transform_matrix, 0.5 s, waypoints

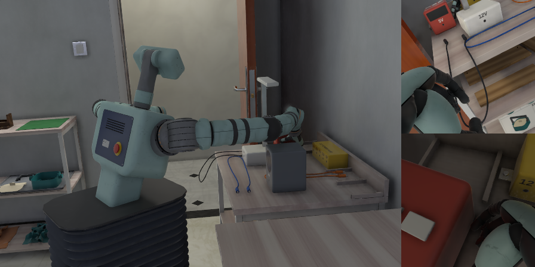R 764 -140 32, -2 74 -67, 66 -49 -56, 38, tips 13 4 96, 12 74 96, 5 37 62. L 413 185 39, -19 -32 -93, -87 50 0, 13, tips 14 -21 90, 15 -58 92, 5 -37 62. Base. Camera -559 -1241 574, 58 77 -26, 78 -62 -6
right matrix: 0.749 0.663 -0.017 0.764 0.454 -0.495 0.741 -0.140 0.483 -0.562 -0.672 0.032; gripper: 0.038; thumb: 0.013 0.004 0.096; index: 0.012 0.074 0.096; middle: 0.005 0.037 0.062
left matrix: -0.460 -0.867 -0.189 0.413 -0.806 0.498 -0.321 0.185 0.372 0.004 -0.928 0.039; gripper: 0.013; thumb: 0.014 -0.021 0.090; index: 0.015 -0.058 0.092; middle: 0.005 -0.037 0.062
base: 0.000 0.000 0.000

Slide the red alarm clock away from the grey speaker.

right matrix: 0.752 0.659 -0.003 0.763 0.443 -0.501 0.744 -0.140 0.488 -0.561 -0.669 0.033; gripper: 0.037; thumb: 0.015 0.004 0.096; index: 0.013 0.074 0.096; middle: 0.005 0.037 0.063
left matrix: -0.460 -0.867 -0.188 0.413 -0.806 0.498 -0.321 0.185 0.372 0.004 -0.928 0.039; gripper: 0.014; thumb: 0.014 -0.021 0.091
